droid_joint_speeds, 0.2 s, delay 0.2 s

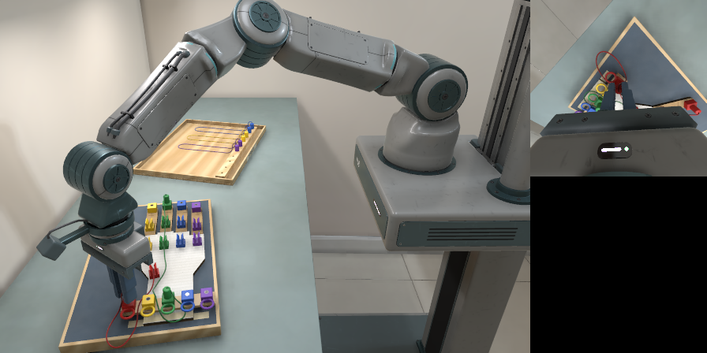R joints -9 67 44 67 -46 63 1, 621 335 73, 1 0 -100, 81 -59 1, 11. Torso joints 573. Base. Camera 389 839 569, 1 -87 -49, -100 0 -1

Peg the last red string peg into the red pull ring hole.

[0.00, 0.07, 0.02, -0.03, -0.06, -0.01, 0.02, 1.00, -0.002, 0.000, 0.000, 0.00]
